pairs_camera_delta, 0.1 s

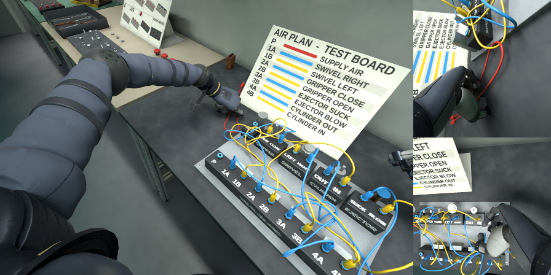R 370 50 415, -76 29 58, 64 27 72, 7, tips 17 32 107, 18 63 107, 7 44 74, -10 40 66, -22 39 60. L 92 -93 805, 13 35 93, -94 -26 23, 13, tips 17 -27 106, 17 -67 106, 6 -43 75, -10 -40 66, -21 -39 60. Base. Head 26 49. Camera 529, 0 -66 -75

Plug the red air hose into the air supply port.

R: position x=+0 y=-1 z=+1 rotation rx=-0.1 ry=+0.0 rz=+0.0 thumb thumb_x=+0 thumb_y=+0 thumb_z=+0 index index_x=+0 index_y=+0 index_z=+0 middle middle_x=+0 middle_y=+0 middle_z=+0 ring ring_x=+0 ring_y=+0 ring_z=+0 little little_x=+0 little_y=+0 little_z=+0 | L: position x=-1 y=+4 z=+4 rotation rx=-0.2 ry=-0.1 rz=+0.3 grip=-8 thumb thumb_x=+1 thumb_y=-7 thumb_z=-2 index index_x=+1 index_y=+6 index_z=-2 middle middle_x=+0 middle_y=+0 middle_z=-3 ring ring_x=+0 ring_y=+0 ring_z=-3 little little_x=+0 little_y=+0 little_z=-2 | base forward=+0 left=+0 turn_left=+0.0
